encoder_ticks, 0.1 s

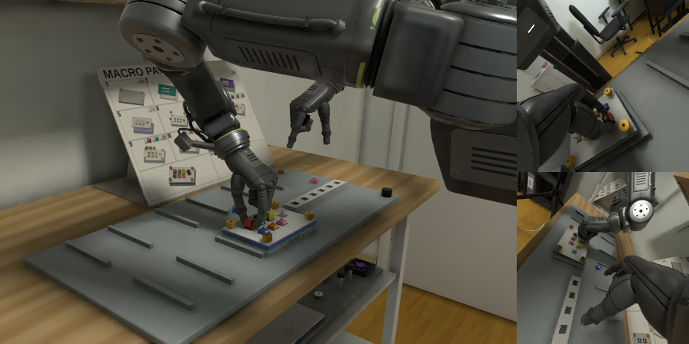R joints 124 52 -134 121 112 -30 -18, 440 -130 138, 0 0 -100, 36 93 0, 52, tips 14 -4 105, 12 86 105, 6 36 62, -8 34 55, -18 33 50. L joints 101 21 -125 90 135 -79 -127, 408 94 48, 0 0 -100, 100 5 0, 4, tips 13 -27 104, 14 -51 105, 6 -36 54, -8 -33 49, -17 -31 45. Torso joints 670. Base. Camera -41 673 361, 58 -76 -30, -79 -61 3
3457,2641,521,3425,3319,1707,1842,52,14,-4,105,12,86,105,6,36,62,-8,34,55,-18,33,50,3196,2288,623,3076,3588,1153,603,4,13,-27,104,14,-51,105,6,-36,54,-8,-33,49,-17,-31,45,670,0,0,2048

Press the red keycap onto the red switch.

3456,2640,523,3422,3322,1705,1839,61,13,-10,104,13,88,104,6,36,62,-8,34,55,-18,33,50,3188,2285,620,3070,3585,1156,599,0,14,-35,102,15,-44,103,6,-36,54,-8,-33,48,-17,-31,45,670,0,0,2048
